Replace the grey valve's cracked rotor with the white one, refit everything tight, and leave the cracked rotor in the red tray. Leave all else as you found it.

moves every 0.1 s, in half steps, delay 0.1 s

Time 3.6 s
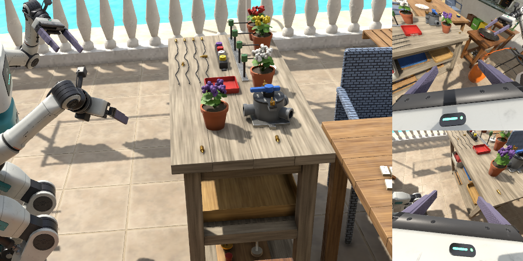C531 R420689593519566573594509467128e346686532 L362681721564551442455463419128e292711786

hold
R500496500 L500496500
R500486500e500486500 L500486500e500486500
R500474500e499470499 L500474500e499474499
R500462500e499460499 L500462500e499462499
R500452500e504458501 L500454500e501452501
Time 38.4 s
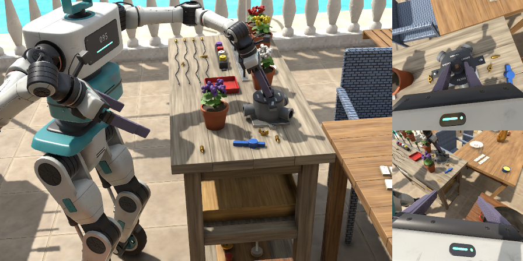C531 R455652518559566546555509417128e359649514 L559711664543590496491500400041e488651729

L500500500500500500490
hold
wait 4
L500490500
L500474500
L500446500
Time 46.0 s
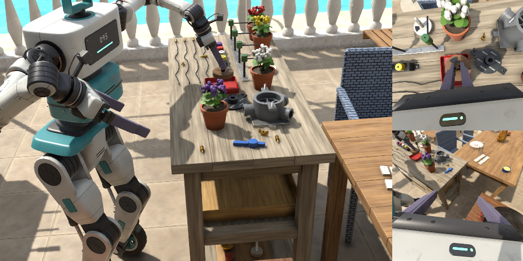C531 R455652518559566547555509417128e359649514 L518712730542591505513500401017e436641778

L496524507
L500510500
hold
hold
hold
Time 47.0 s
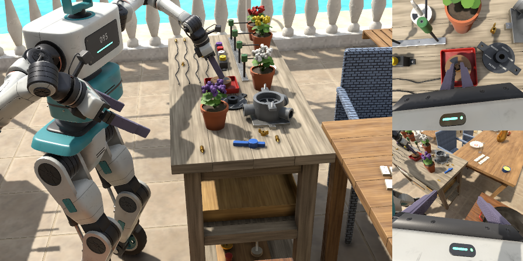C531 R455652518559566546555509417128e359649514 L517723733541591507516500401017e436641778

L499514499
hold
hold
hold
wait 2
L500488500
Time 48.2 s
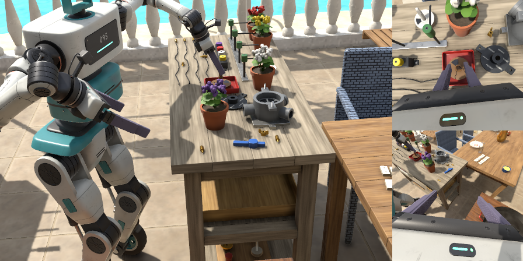C531 R455652518559566546555509417128e359649514 L517712733541591507516500401040e434641779

L538408527
L554420540
L566436550
L575450556
L580464558500498500500
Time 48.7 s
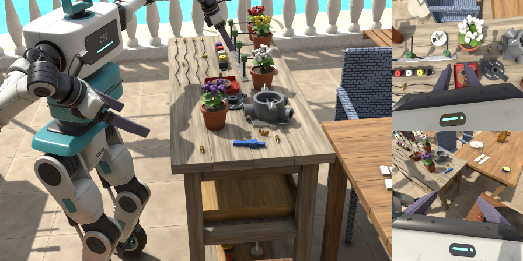C531 R455652518559566546555509417128e359649514 L530692743541591506516500401040e438641778

L586478561
L586494564
L587506566501500499500
L586522564
L582538560
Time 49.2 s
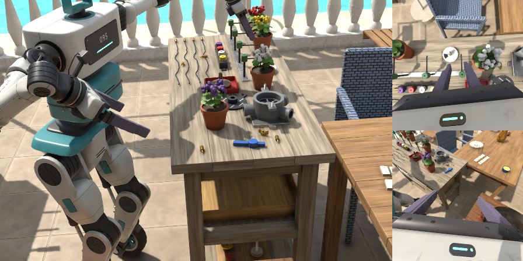C531 R455652518559566546555509417128e359649514 L553689760540592505516499401040e452643772

L572560553
L559576546e547512468
L539582531e533510476
L521578519e517518486
L508558509
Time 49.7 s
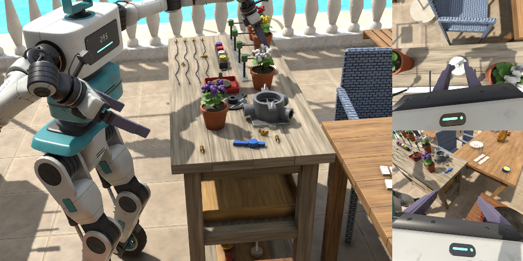C531 R455652518559566546555509417128e359649514 L568707771540592506516499401040e466646762

L503532503
L500512500
L500504500
L499500501501500501500
hold
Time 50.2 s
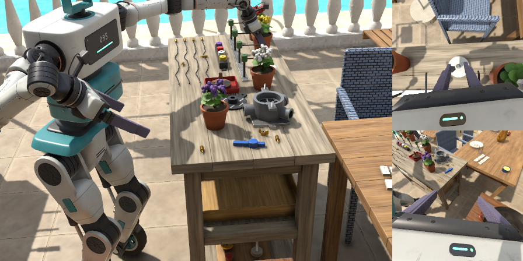C531 R455652518559566546555509417128e359649514 L569714772540591507516500401040e467648761

hold
L504510501
L507522501
L506536500
L503544500
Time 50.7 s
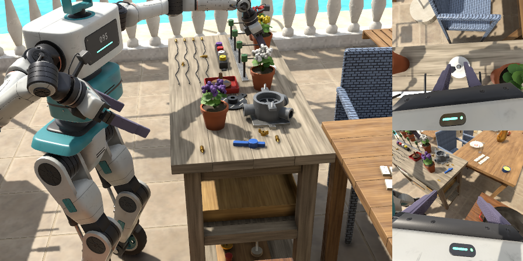C531 R455652518559566546555509417128e359649514 L570717772540591507516500401040e468649760

L500542500
L500538500500500500460
L500528500
L500516500
hold
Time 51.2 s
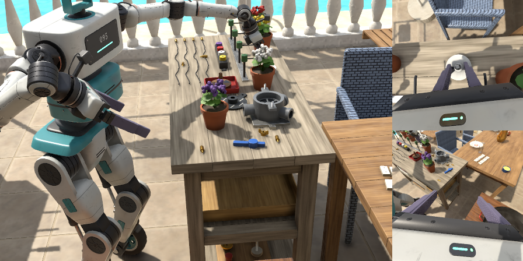C531 R455652518559566546555509417128e359649514 L570727772540591507516500401040e469653758

hold
L500500500
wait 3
L500490500
L500478500
L500456500
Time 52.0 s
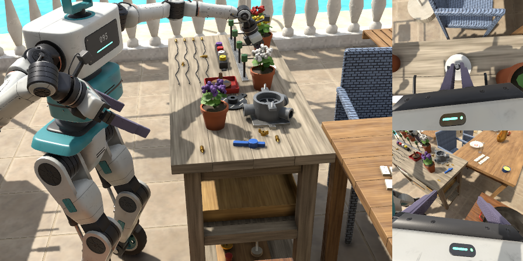C531 R455652518559566546555509417128e359649514 L570727772540591507516500401017e469653759

L500434500
L500412497499504499500
L500400494499510499500
L499394487500514500500
L499394482500516500500
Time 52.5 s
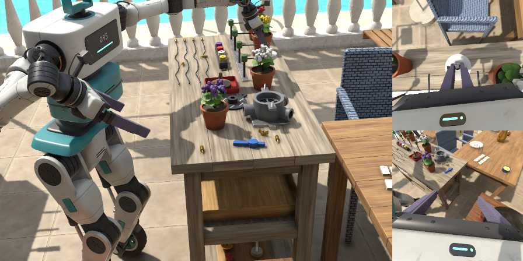C531 R455652518559566546555509417128e359649514 L570707772541591505513500401017e468647761

L499396473500518500500
L497398466500520500500
L497402455500524500500
L496408445500528500500
L495418432500534500500
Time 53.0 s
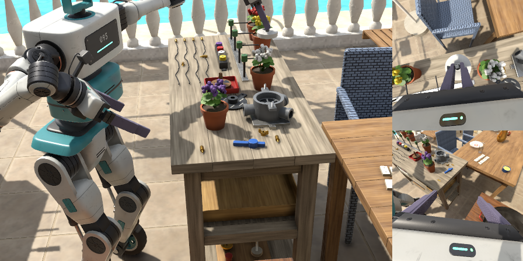C531 R455652518559566546555509417128e359649514 L569679763541591497494500400017e470639758

L495430424500536500500
L493444419500536500500
L492458415500536500500e510482482
L492470412500536500500e509484483
L492478412499536499500
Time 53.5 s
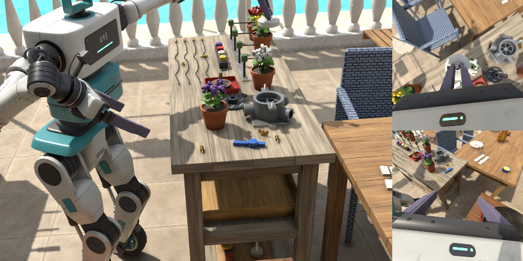C531 R455652518559566546555509417128e359649514 L567661743538591485462500408017e475633752

L491490411499536499500
L491498411500536500500
L491504411499538501500
L491512411499538501500
L491518411500536500500
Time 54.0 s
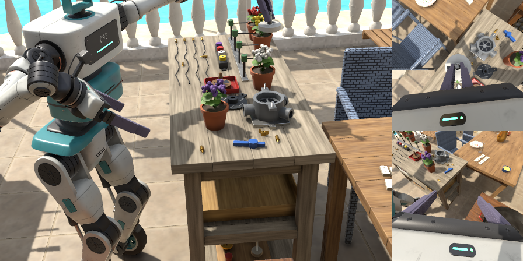C531 R455652518559566546555509417128e359649514 L565659718530591472432500427017e479632747

L489522409500536500500
L489528412500536500500
L489532415499536499500
L489538418499536499500
L489544418500536500500
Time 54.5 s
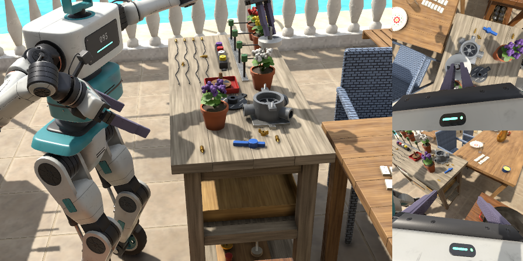C531 R455652518559566546555509417128e359649514 L563666694519591464411500454017e484635739

L489548421500536500500
L489552424500536500500
L491560431500536500500
L490566436500536500500
L492574449500536500500
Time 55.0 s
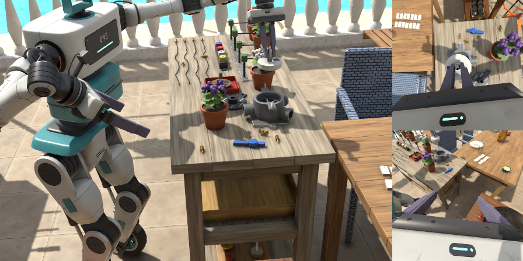C531 R455652518559566546555509417128e359649514 L560680672505591460401500488017e489640727

L493578462500534500500
L497574480499520499500
L500562494
L500542503500500500500
L499524501
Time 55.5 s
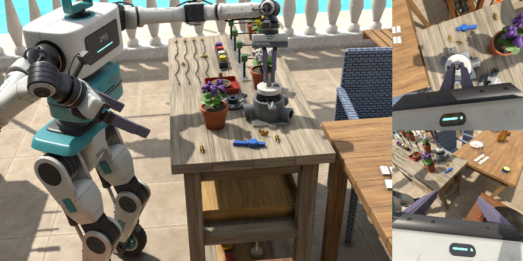C531 R455652518559566546555509417128e359649514 L558701663496591459401501511017e492648719

hold
hold
hold
hold
hold
L500504500
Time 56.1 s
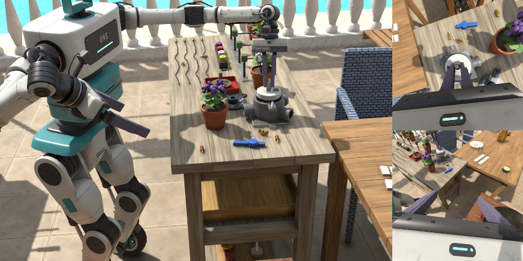C531 R455652518559566546555509417128e359649514 L558704664496591459401500511017e491649719

L500508500
L499518501
L500524500
L500528500
L500530500
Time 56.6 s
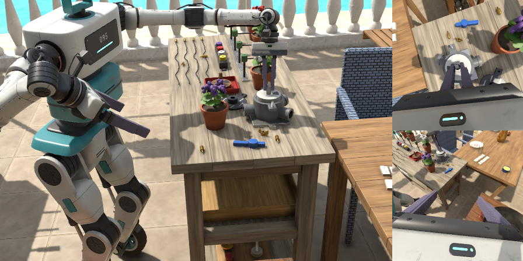C531 R455652518559566546555509417128e359649514 L558708664496591459401500511017e491651719

L500520500
L500510500
L499504501
hold
hold
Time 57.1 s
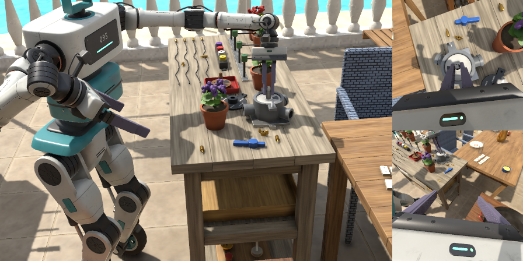C531 R455652518559566546555509417128e359649514 L558712664496591459401500511017e491653718

L500502500500500500519
hold
hold
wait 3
L500498500
L500488500
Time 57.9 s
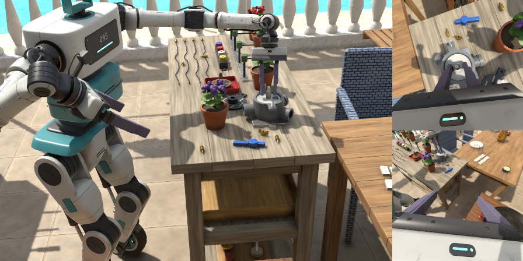C531 R455652518559566546555509417128e359649514 L558712664496591459401500511036e491653719

L500474500
L500454500
L499440501500498500505
L490438510500486500500
L479444521500472500510
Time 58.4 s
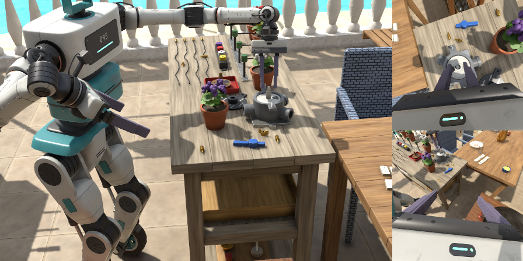C531 R455652518559566546555509417128e359649514 L558703664496591459401500510036e491649719

L467466535500464500500
L457490542499464501505
L452508545499464501500
L450516546499464501505
L449524548499464501500
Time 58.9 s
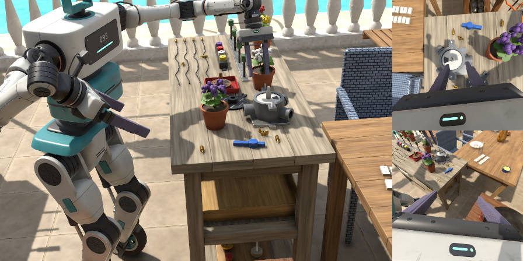C531 R455652518559566547555509417128e359649514 L549696673510591460402501479051e482650743

L449532548499464501505
L447540546499464501500
L450546546499464501500
L453556546499464501500
L457564542499464501500
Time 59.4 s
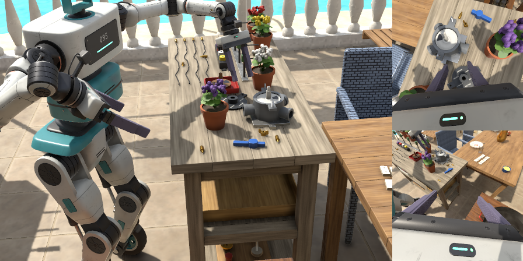C531 R455652518559566547555509417128e359649514 L535706686523591465416501446061e465650762

L467568532499468501500
L477568522500472500500
L489552511500484500500
L496530504
L501512501
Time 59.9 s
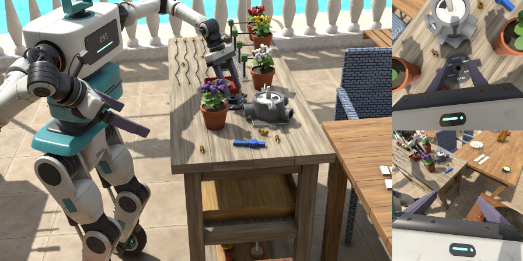C531 R455652518559566546555509417128e359649514 L527723694532591472433500426061e456649769

hold
hold
hold
L500508500
L501520501
L500530500
